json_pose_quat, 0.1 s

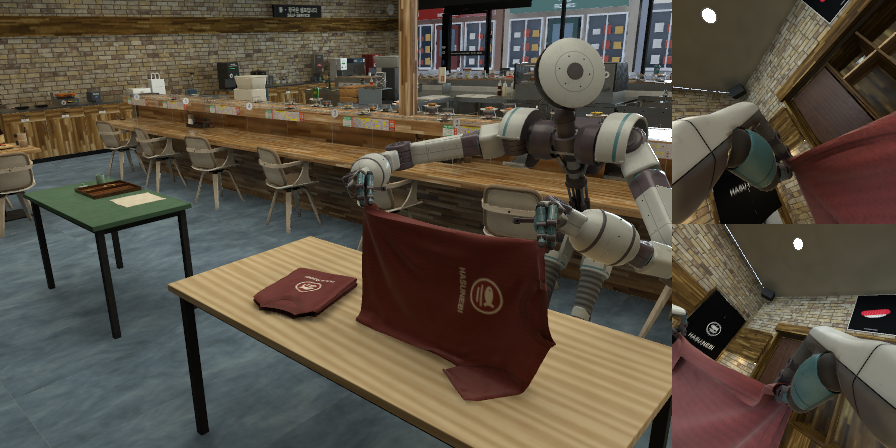R 852 -303 423, 60 65 -47, 33 34 88, 0, tips 22 47 154, 30 63 155, 4 57 153. L 858 298 420, 79 39 -48, -43 -21 -88, 0, tips 20 -47 153, 30 -64 155, 8 -55 151. Base. Camera 2151 883 909, -66 -68 -30, -71 71 -4
{"right": {"position": [0.852, -0.303, 0.423], "rotation": [0.185, 0.318, 0.797, 0.479], "gripper": 0.000, "thumb": [0.022, 0.047, 0.154], "index": [0.030, 0.063, 0.155], "middle": [0.004, 0.057, 0.153]}, "left": {"position": [0.858, 0.298, 0.420], "rotation": [0.435, -0.729, 0.456, -0.267], "gripper": 0.000, "thumb": [0.020, -0.047, 0.153], "index": [0.030, -0.064, 0.155], "middle": [0.008, -0.055, 0.151]}, "base": [0.000, 0.000, 0.000]}

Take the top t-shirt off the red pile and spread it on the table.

{"right": {"position": [0.826, -0.303, 0.398], "rotation": [0.180, 0.317, 0.805, 0.468], "thumb": [0.027, 0.085, 0.136], "index": [0.028, 0.036, 0.142], "middle": [0.007, 0.048, 0.148]}, "left": {"position": [0.833, 0.298, 0.396], "rotation": [0.425, -0.735, 0.459, -0.262], "gripper": 0.001, "thumb": [0.026, -0.083, 0.137], "index": [0.028, -0.036, 0.142], "middle": [0.007, -0.051, 0.148]}}
